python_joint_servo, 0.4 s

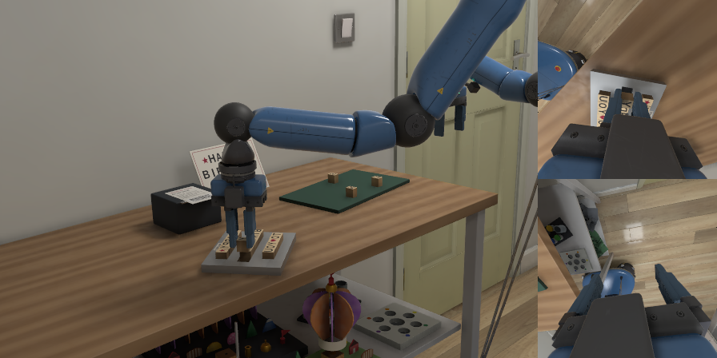R joints 9 21 89 0 -110 -9, 549 -291 98, 0 0 -100, 0 -100 0, 94. L joints 55 28 71 0 -100 73, 380 642 60, 0 0 -100, 79 61 0, 21. Torso joints 707. Base. Camera -536 1363 505, 73 -63 -27, -66 -75 -4
right.servo_j([0.160, 0.367, 1.557, 0.000, -1.925, -0.159])
right.gripper.move(0.094)
left.servo_j([0.958, 0.488, 1.248, 0.001, -1.740, 1.268])
left.gripper.move(0.021)
torso.move(0.707)
base.move(0.000, 0.000, 0.000)

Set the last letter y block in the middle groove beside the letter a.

left.servo_j([0.955, 0.488, 1.203, 0.001, -1.695, 1.268])
left.gripper.move(0.000)
